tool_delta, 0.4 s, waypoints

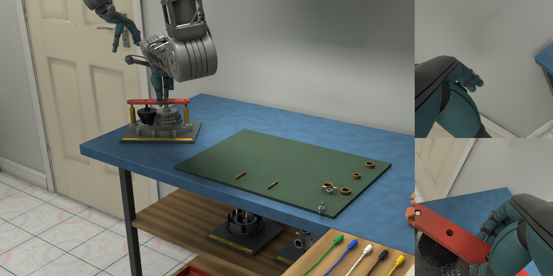R -171 553 1684, -1 100 2, 12 -2 99, 31, tips 14 21 124, 23 67 125, 7 67 125, -10 43 56. L -322 461 2059, 0 100 1, -70 1 -72, 96, tips 15 12 123, 21 -106 124, 4 -106 125, -13 -107 122. Base. Camera 1473, -2 38 92, 100 5 0

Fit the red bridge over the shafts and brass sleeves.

R500500514500500500485t501527492i499491498m499483494r500500500 L500500500 B500500500
